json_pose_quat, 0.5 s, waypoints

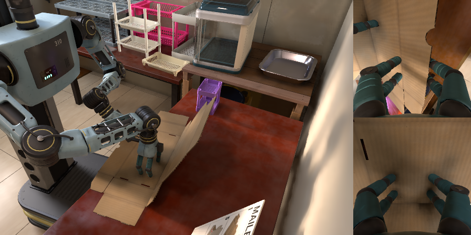R 501 -62 627, 0 0 -100, -2 100 0, 60, tips 19 -38 131, 19 38 131, -19 38 131, -19 -38 131. L 356 58 619, 67 1 -75, -75 -1 -67, 40, tips 18 28 131, 19 -28 131, -19 -28 131, -19 28 131. Base. Camera 796 -640 1352, -25 75 -61, 94 34 2
{"right": {"position": [0.501, -0.062, 0.627], "rotation": [0.002, 0.012, -1.000, 0.002], "gripper": 0.060, "thumb": [0.019, -0.038, 0.131], "index": [0.019, 0.038, 0.131], "middle": [-0.019, 0.038, 0.131], "ring": [-0.019, -0.038, 0.131]}, "left": {"position": [0.356, 0.058, 0.619], "rotation": [0.254, -0.665, 0.656, -0.250], "gripper": 0.040, "thumb": [0.018, 0.028, 0.131], "index": [0.019, -0.028, 0.131], "middle": [-0.019, -0.028, 0.131], "ring": [-0.019, 0.028, 0.131]}, "base": [0.000, 0.000, 0.000]}

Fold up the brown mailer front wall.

{"right": {"position": [0.500, -0.064, 0.617], "rotation": [0.006, 0.012, -1.000, 0.002], "gripper": 0.062, "thumb": [0.018, -0.038, 0.132], "index": [0.019, 0.039, 0.131], "middle": [-0.019, 0.039, 0.132], "ring": [-0.019, -0.039, 0.132]}, "left": {"position": [0.408, 0.059, 0.692], "gripper": 0.029, "thumb": [0.018, 0.023, 0.129], "index": [0.019, -0.018, 0.128], "middle": [-0.019, -0.017, 0.128], "ring": [-0.019, 0.019, 0.128]}}
